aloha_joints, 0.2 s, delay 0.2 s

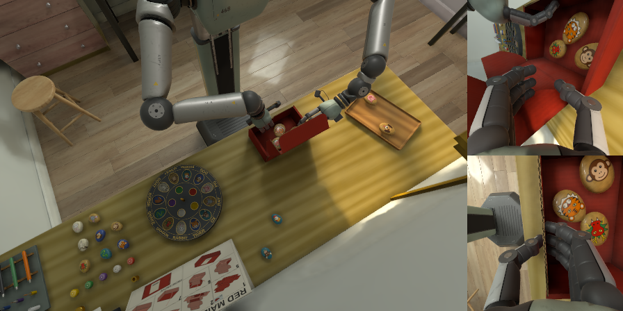R joints 68 34 -95 112 -62 -17 160, 402 -31 49, -1 32 -95, 100 2 -1, 0, tips 0 -8 143, 23 7 146, 0 6 146, -23 6 145. L joints 66 50 -89 93 -36 26 43, 535 80 123, 1 -82 -57, 1 57 -82, 30, tips 0 25 145, 23 -23 147, 0 -23 147, -23 -25 147. Torso joints 772. Base. Camera 775 -354 976, -31 13 -94, 48 88 -4
[1.144, 0.872, -1.549, 1.616, -0.630, 0.451, 0.754, 0.24, 0.000, 0.025, 0.145, 0.023, -0.023, 0.147, 0.000, -0.023, 0.147, -0.023, -0.025, 0.147, 1.190, 0.590, -1.650, 1.958, -1.089, -0.303, 2.790, 0.00, 0.000, -0.008, 0.143, 0.023, 0.007, 0.146, 0.000, 0.006, 0.146, -0.023, 0.006, 0.145, 0.772, 0.000, 0.000, 0.000]

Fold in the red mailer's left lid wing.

[1.098, 1.049, -1.557, 1.844, -0.584, 0.389, 0.760, 0.24, 0.000, 0.025, 0.145, 0.023, -0.023, 0.147, 0.000, -0.023, 0.147, -0.023, -0.024, 0.147, 1.191, 0.588, -1.649, 1.960, -1.099, -0.302, 2.798, 0.00, 0.000, -0.009, 0.143, 0.023, 0.007, 0.146, 0.000, 0.007, 0.146, -0.023, 0.007, 0.146, 0.773, 0.000, 0.000, 0.000]
